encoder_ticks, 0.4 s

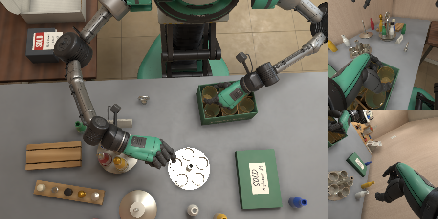R joints 79 48 -48 81 118 -60 -77, 644 -150 252, 47 41 -78, -4 90 44, 36, tips 15 12 125, 15 81 126, 6 43 74, -10 40 66, -22 39 59. L joints 50 60 -47 130 84 -54 26, 385 42 97, -34 -43 -84, -77 64 -1, 33, tips 15 -14 124, 15 -78 125, 6 -45 63, -10 -43 56, -22 -42 51. Torso joints 172. Base. Camera 758 -156 1182, -28 2 -96, 4 100 1
2951,2595,1505,2972,3395,1362,1177,36,15,12,125,15,81,126,6,43,74,-10,40,66,-22,39,59,2611,2734,1509,3531,2999,1433,2348,33,15,-14,124,15,-78,125,6,-45,63,-10,-43,56,-22,-42,51,172,0,0,2048

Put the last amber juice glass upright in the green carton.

2952,2594,1505,2970,3394,1362,1176,36,15,12,125,15,81,126,6,44,73,-10,40,66,-21,39,59,2601,2732,1503,3524,2989,1443,2340,31,14,-13,124,15,-79,125,6,-45,63,-10,-43,56,-21,-41,51,172,0,0,2048
